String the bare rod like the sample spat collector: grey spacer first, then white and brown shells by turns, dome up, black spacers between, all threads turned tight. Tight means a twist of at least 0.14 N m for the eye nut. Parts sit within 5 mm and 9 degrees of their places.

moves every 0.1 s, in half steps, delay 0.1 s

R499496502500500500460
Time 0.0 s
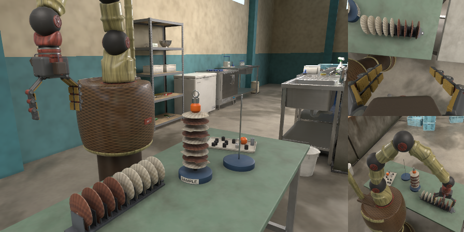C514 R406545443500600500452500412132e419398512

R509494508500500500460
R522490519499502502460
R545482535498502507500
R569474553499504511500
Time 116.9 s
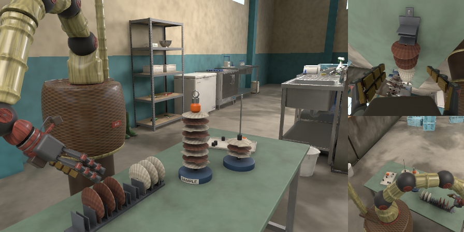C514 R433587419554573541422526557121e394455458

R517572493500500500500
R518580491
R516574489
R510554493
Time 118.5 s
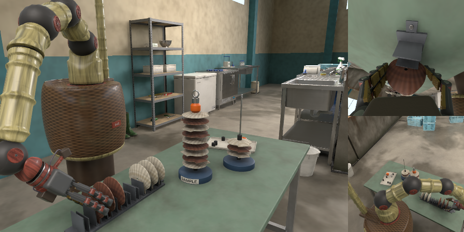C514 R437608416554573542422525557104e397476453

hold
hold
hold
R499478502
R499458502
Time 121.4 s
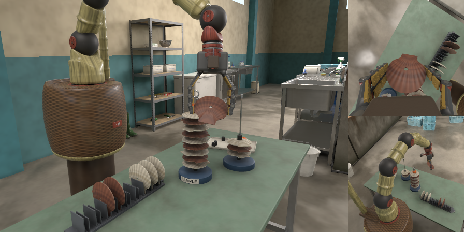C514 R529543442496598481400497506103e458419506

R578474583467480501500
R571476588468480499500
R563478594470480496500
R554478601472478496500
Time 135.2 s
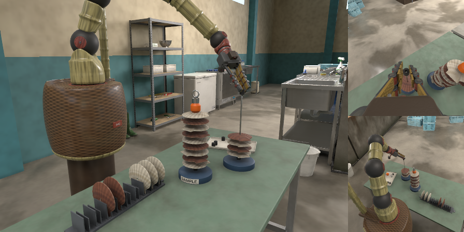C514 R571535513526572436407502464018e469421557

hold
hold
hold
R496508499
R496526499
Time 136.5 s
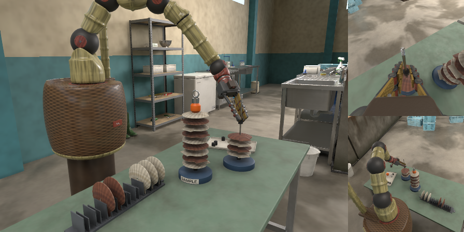C514 R571569513526572436407501464018e480441557

R496544499502500499500
R496528499502500499512
R498510499
R496502499
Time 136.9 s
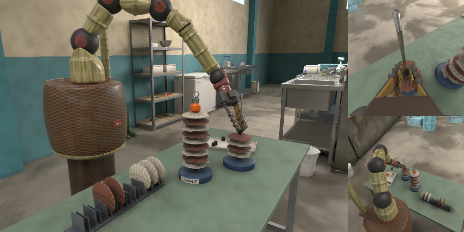C514 R571578513526572436407502464018e483449557

hold
R496496501
hold
hold
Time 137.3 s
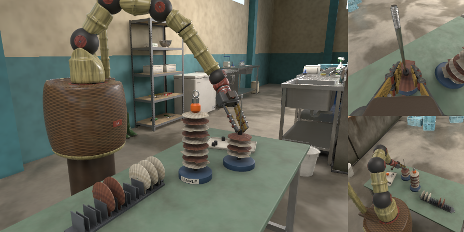C514 R571578513526573436407502464030e483449557

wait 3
R491488513
R485478527
R472464554
R456454571502502501540
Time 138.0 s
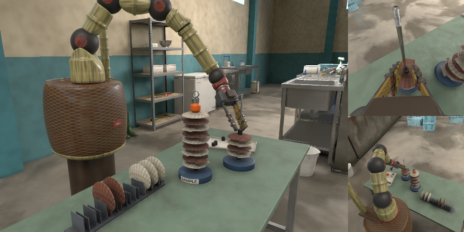C514 R570576517526573436407502464030e481445560

R431456572508508506540
R410464557515514508540
R393478540522520512540
R385484527527522513540
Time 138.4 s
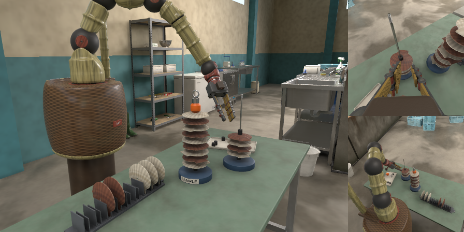C514 R558569530522576439405501468030e475436565

R381488520529524512540
R379490514531524512540
R378492509532522511540
R380494502536522508540
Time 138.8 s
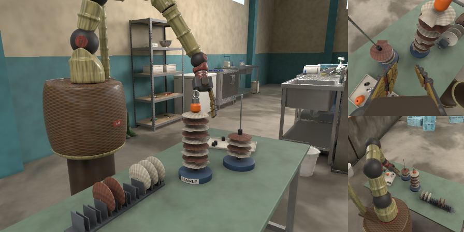C514 R534567535507588453402499483059e465423562

R381496493537522506540
R385498484537522504540
R388500474536520502534
R394504464535520500500
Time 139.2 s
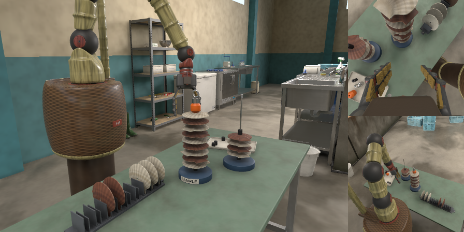C514 R508567533498598478400497498099e452410551

R401506452536520496500
R407510444536520494500
R412512434535518492500
R419514428532518489500
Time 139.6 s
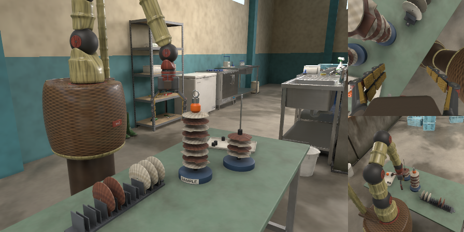C514 R491569524499600500400499509120e446406539

R427516421531518485500
R435520419531518485500
R445520410528518481500
R451524404525520480500
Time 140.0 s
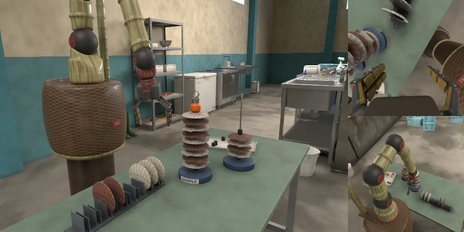C514 R476572508510597523403505522120e435411521

R458524398523520479500
R464526396523520479500
R469526394519520478500
R474526395516522477500
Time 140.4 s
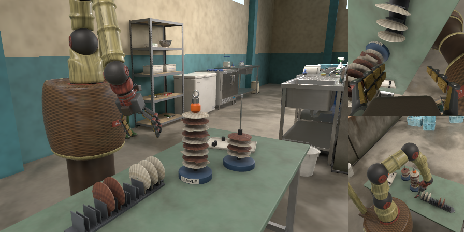C514 R468578487529588538408514537120e425423500

R478524396514522477500
R482524403512522478500
R489518426508516483500
R493510454503512489500
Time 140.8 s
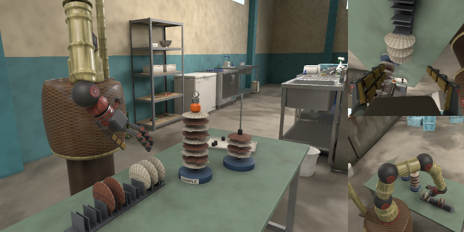C514 R462584463550575543419524554120e414440480

R498502480
hold
hold
R499496502500500500500
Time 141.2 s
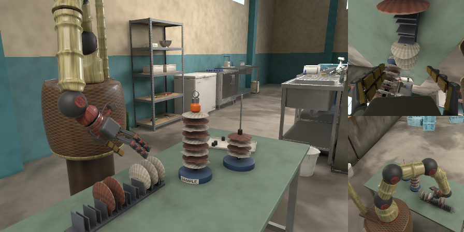C514 R462585459554573541422526557120e412442478

hold
hold
hold
hold
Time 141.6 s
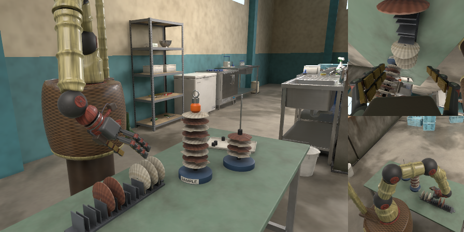C514 R462585459554573542422526557120e412442478

hold
hold
R501498504
R504498507
hold
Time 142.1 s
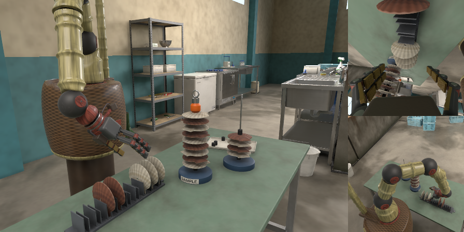C514 R462585459554573542422526557120e412442478

hold
hold
R502508499
R506526498500500500496
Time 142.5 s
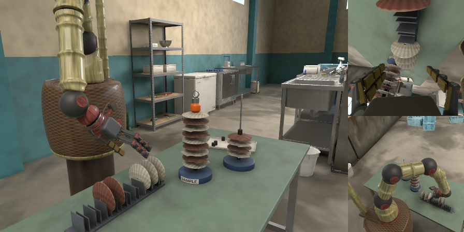C514 R463585459554573541422526557120e413442479

R511552495
R516572489
R518580489
R516574491
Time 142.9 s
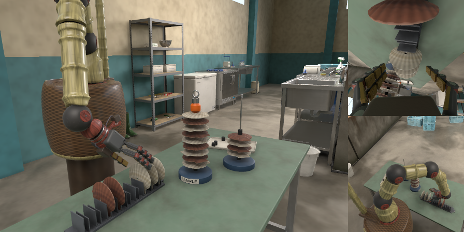C514 R465598457554573542422525557116e415452474

R511554495
R506532498
R502512499
hold
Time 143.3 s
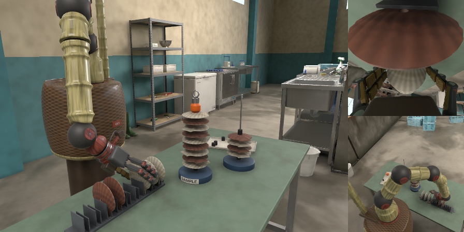C514 R468608456554573542422525557116e417463471

hold
R499498502498500501478
hold
hold
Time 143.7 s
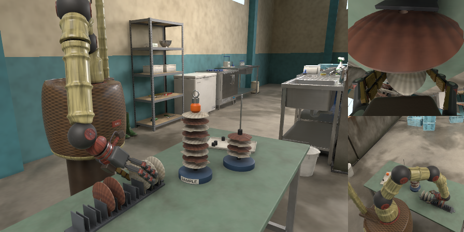C514 R468609456554573541422526557116e417463471

hold
hold
hold
hold
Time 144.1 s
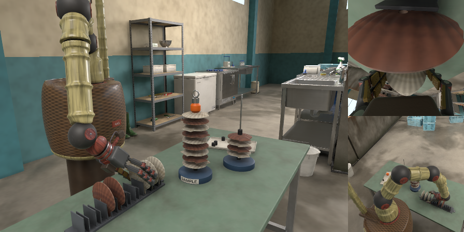C514 R468609456554573541422526557104e417463471

R501496502
hold
hold
R499496502
hold
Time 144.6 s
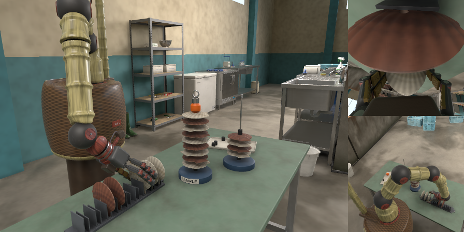C514 R468608456554573541422526557103e417463471

hold
R499480502
R499460502
R500426500
R501402502
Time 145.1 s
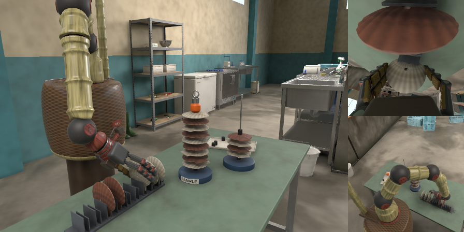C514 R468604456554573541422526557103e417460472

R501384502
R501380504
R506378505500498500500
R512380505494496502500
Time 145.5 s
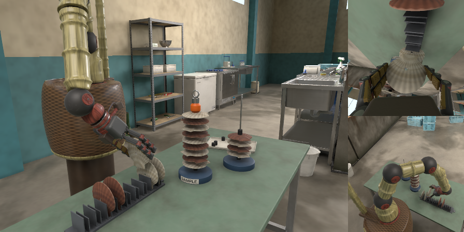C514 R468581456554574540422526557103e415442478

R526384509487492504500
R538388516481490506500
R552394520473488508500
R559398523469486509500
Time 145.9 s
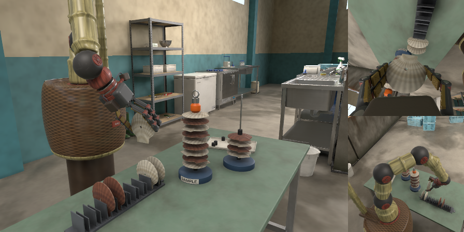C514 R473559458550580534419530550103e416422491

R564402525465484510500
R564406527465484510500
R567408529465484510500
R569410530467484509500
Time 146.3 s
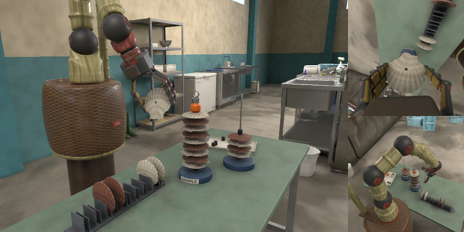C514 R488537464540590516411534531103e419402516

R574412533465484510500e506462579
R577416534465486508500e502468572
R580424539465486508500
R583426541465484508500
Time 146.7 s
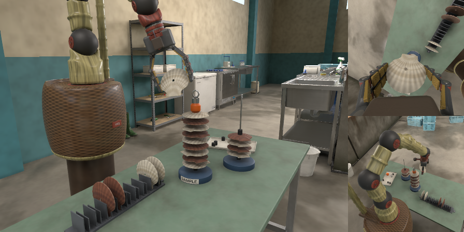C514 R502523470533594499407533515103e419396529

R586442544465484510500
R588452545465484510500
R589470549465486508500
R588482552465486508500
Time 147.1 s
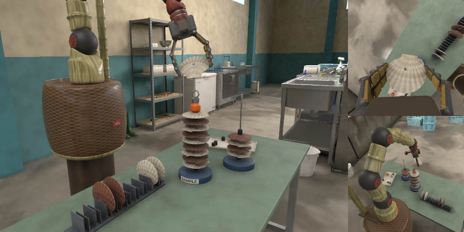C514 R523511480527593476404527495103e425392540

R587502554465484508500
R585516555465484508500
R580536554465484508500
R573550552463484509500
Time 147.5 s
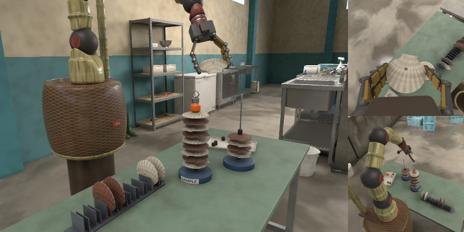C514 R539513491525587458404518481103e434396544

R566564547465484508500
R561572547465486508500
R564570548471488508500
R571560550477488507500
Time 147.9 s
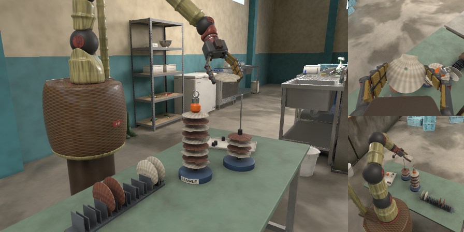C514 R554527501524576440405506469103e450409550

R572542548484492503500
R566526539492496500500
R548510528
R530502516500498500500
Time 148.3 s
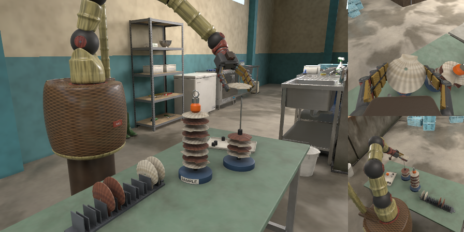C514 R570535512525571434407500464103e467423557

R512498507
R503496503
R500496500
hold
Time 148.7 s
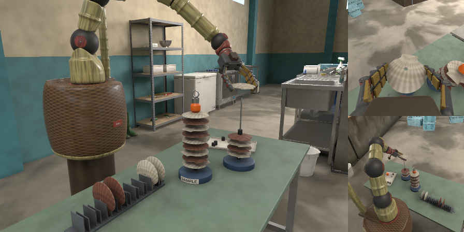C514 R572535513526571434407500464103e468425558

hold
hold
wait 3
R495496497
R493494496
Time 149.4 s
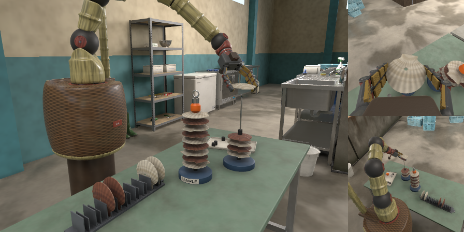C514 R572535513526571434407500464103e469425558

hold
hold
hold
hold
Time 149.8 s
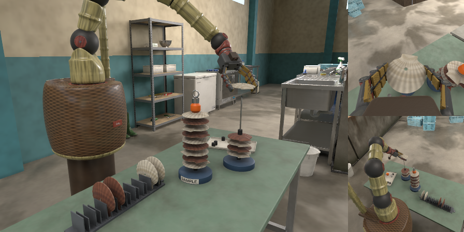C514 R572535513526571434407500464103e468424558

R498512499
R496528499
R495544497
R496544499
R496538499
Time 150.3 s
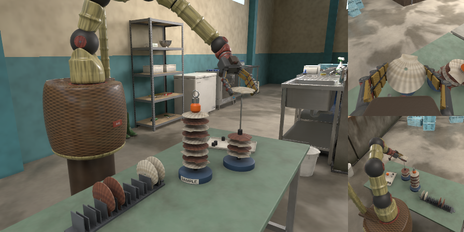C514 R572540513525571434407500464103e470428558

R498522501500500500500
R496508501
hold
hold
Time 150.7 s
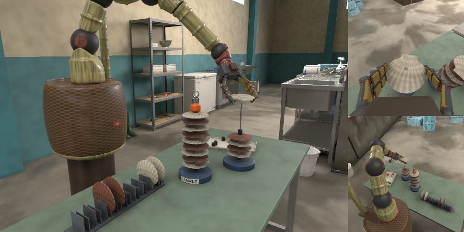C514 R572547513525571434407499464103e472431558

hold
R498512499
R498532499
R498564499
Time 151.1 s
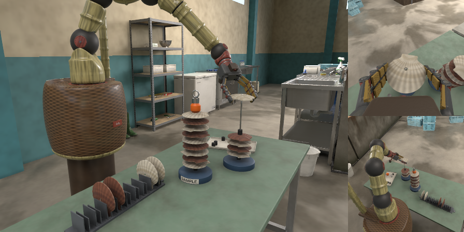C514 R572547513525571434407499464103e472432558

R498588499
R496604499
R494606500
R494594500
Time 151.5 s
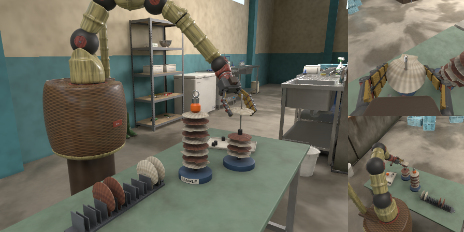C514 R572565513524571434407499464103e478443558

R494582500
R496556499
R496534499499500498514
R498512501
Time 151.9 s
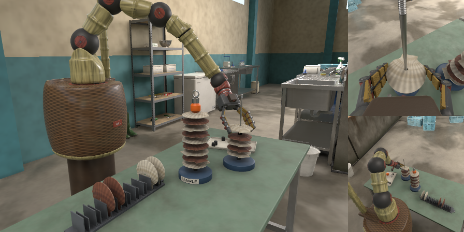C514 R572582513525571434407499464103e482456558

hold
hold
hold
hold
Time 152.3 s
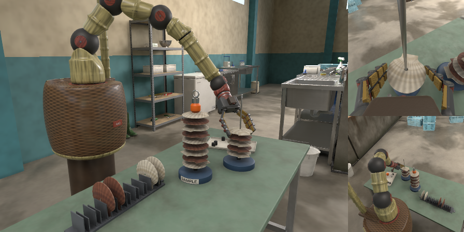C514 R572584513525570433407499464116e483458558

hold
hold
R491488511
R486478529
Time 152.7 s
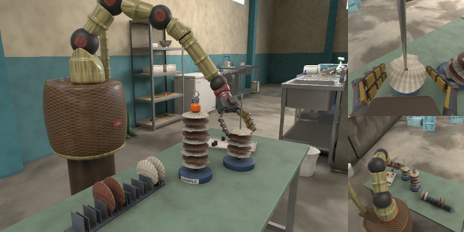C514 R572584513525570433407499464117e483458558

R476460555
R469450578
R465454595500504500500
R466474606501510502460
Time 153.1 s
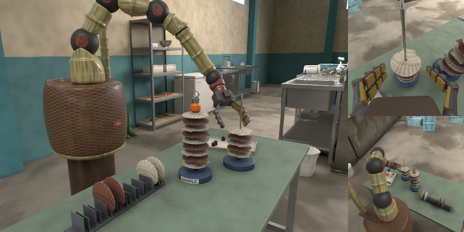C514 R567577525526570434407500464118e479452563

R475506607501516502460
R481534606501522502460
R484552603501524502500
R483554601500524500460
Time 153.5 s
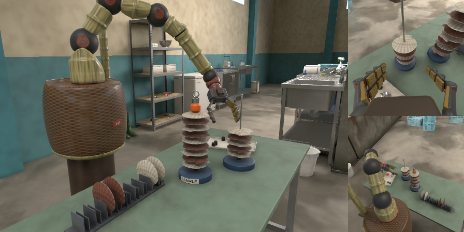C514 R562580547516570431403499476112e479453576

R482552601502524499460
R482550601502524499460
R483550599502524499460
R484550590500522500460
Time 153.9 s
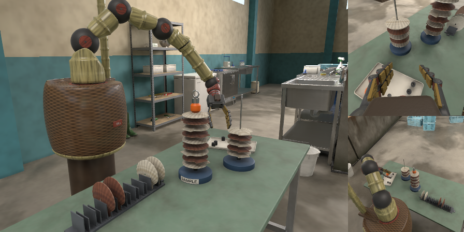C514 R559591568504570429400499493077e483468589

R489538570500516500460
R491522546502510499467
R494506521
R495498504501502498500
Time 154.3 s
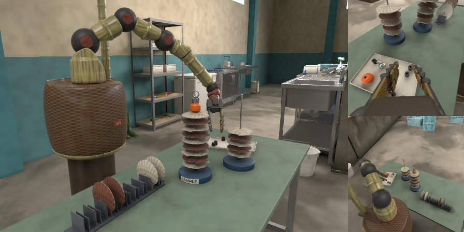C514 R557599581496570429400499504041e485481597

hold
hold
hold
hold
